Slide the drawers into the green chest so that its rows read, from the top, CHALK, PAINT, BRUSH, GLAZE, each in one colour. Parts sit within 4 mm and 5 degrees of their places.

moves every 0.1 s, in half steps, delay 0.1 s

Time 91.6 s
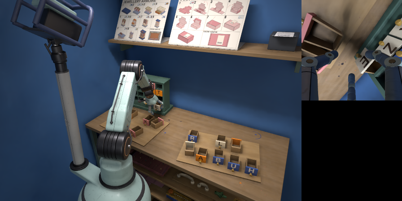C527 R500690580522593531553462576071t500457647i538522646m462522647e471580494

R533506501
R526494523
R522494534
R519500533
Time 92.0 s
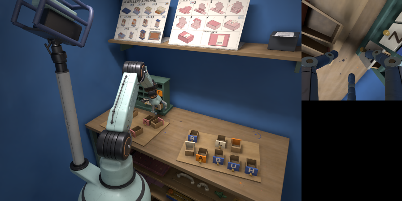C527 R506691583522593530556463574071t500457647i537521646m462522647e474584496

R517502530
R513504525
R511502519
R508500511500500500500
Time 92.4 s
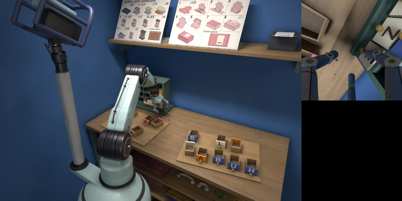C527 R510691589522593530556463574071t500457647i537521646m462522647e476589498

R505498506
hold
Ri501504501
Ri501505501
R500502500
R492502489i501506500
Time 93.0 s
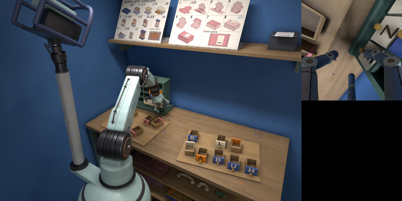C527 R510691589522593530555463575070t500457647i537519647m462522647e476590499

R479500471
R457496447500504500500i500501500
R436496425498506501500i500498500
R423494415498508501500
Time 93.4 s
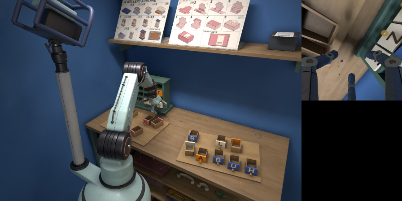C527 R502691579523593530557463573072t500457647i538523647m462522647e472580493

R419492413498510501500
R417492412498512501500
R414492412498512501500
R413492415497512502500
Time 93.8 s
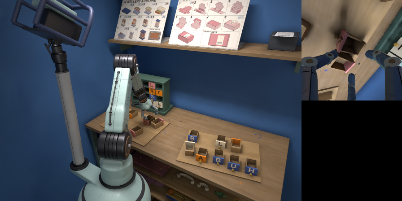C527 R484689560525593528563462568072t500457647i538522647m462522647e463568484

R413492415497512502500
R414494416498512501500
R414498416498512501500
R424504422497510502500
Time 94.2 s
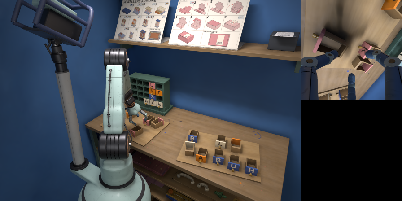C527 R465687542527593525569463563072t500457647i538522647m462522647e454560475

R436510435497508502500
R457518457498506501500
R480522480
R495516494
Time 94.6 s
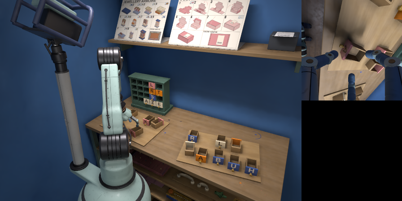C527 R455691532528593524571464560072t500457647i538522647m462522647e449558474

R500506500
hold
hold
R497518500
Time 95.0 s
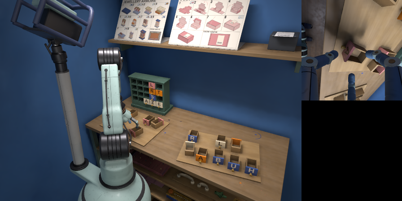C527 R455691532527593523572464560072t500457647i538522647m462522647e449559474

R497538500497502500500
R499546498
R500546500
R502538499
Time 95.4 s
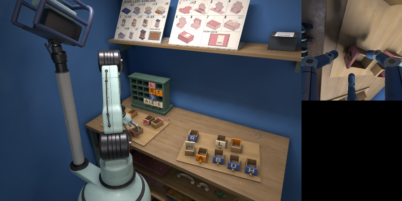C527 R455700532528594522572465560072t500457647i538522647m462522647e448564481

R500526500
R499512498
hold
hold
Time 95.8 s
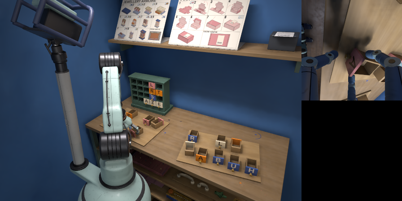C527 R455704532528593522572464560072t500457647i538522647m462522647e447566484

Rt500506500i495497500m505497500
Rt500512500i489494500m511494500
Rt500512500i489494500
Rt500512500i489494500m511494500
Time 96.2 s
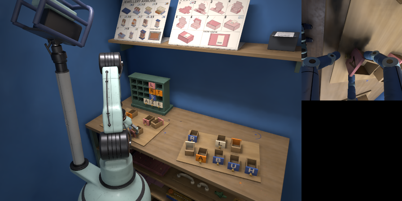C527 R455704532528593522572464560056t500466647i532518647m468518647e447566484

Rt500512500i500500499m500501500
Rt500512500
Rt500512500
Rt500512500
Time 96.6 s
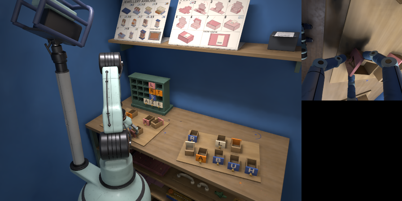C527 R455704532528593522572464560048t500480647i533518647m467519647e447566484

Rt500501499i495498499m506497499
Rt500502496i488494497m513493496
Rt500506494i480490494m520489493
Rt500511494i477488492m523488491
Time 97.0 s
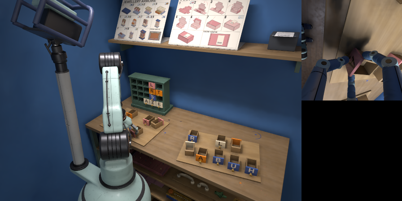C527 R455704532528593522572464560039t500486643i532515646m469514646e447566484

Rt500508496
hold
Ri478493492
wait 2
R500480500i478494492
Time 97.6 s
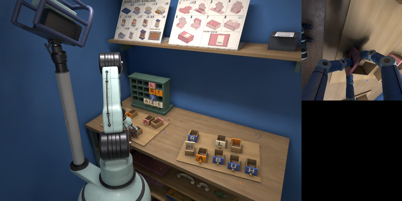C527 R455704532528593522572464560034t500491641i531512646m469511646e447566484

R501456504500498500500
R505426524500496500500m522495492
R508406549500494500500t500502499
R510404575500492500500
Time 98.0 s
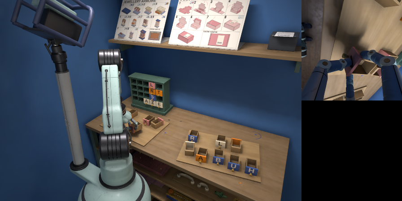C527 R456689537527594523570465561034t500491641i531512646m469511646e449559475

R514410594500488500500
R515420605500486500500
R516424610500484500500
R517428611500484497500
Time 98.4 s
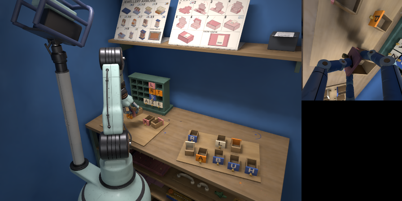C527 R459671558524594525564466568034t500491641i531512646m469511646e452559475

R519428612500486497500
R521432614502486499500
R522436612502484499500
R529446608502486499500
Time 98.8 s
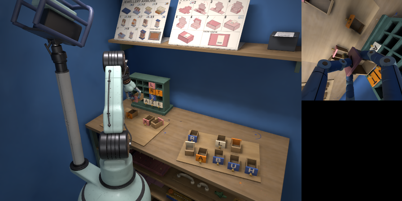C527 R463656583522594527556466575034t500491641i531512646m469511646e453567485

R533458600502488499500i478495493
R531476574
R523490545503498500500
R512496521
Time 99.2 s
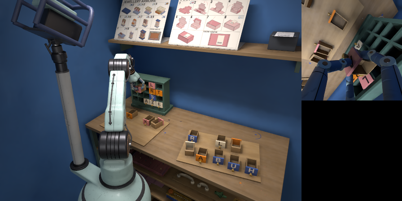C527 R469651599520594528552466578034t500491641i531512646m469511646e456579496

R505498506
hold
hold
R501498502505500496500m523496492
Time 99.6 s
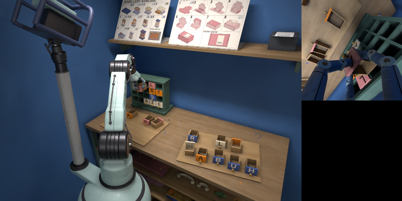C527 R470650600520594528552465578034t500491641i531512646m469511646e456580496

R504496505509500496500i477495492
R507498510
R511500515
R516502523
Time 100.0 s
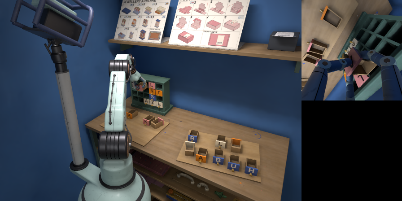C527 R471650602522592532552461576034t500491641i531512646m469511646e456580496

R518500529
R521500532i477496492
R522500534
R520500528
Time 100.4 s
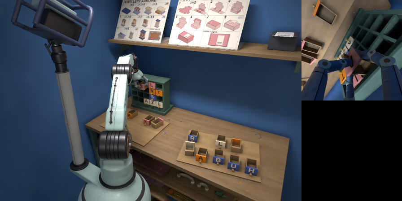C527 R476650608522592532552462577034t500491641i531512646m469511646e458589502

R515500521
R508498511
hold
hold
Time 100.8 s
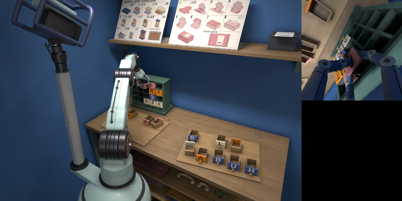C527 R478650611522592532552461576034t500491641i531512646m469511646e459594505

hold
Ri484495495m518497495
Rt500501500i494499499m506499499
Rt500499500i501501500m499500500
Rt500497500i502502500m497502500
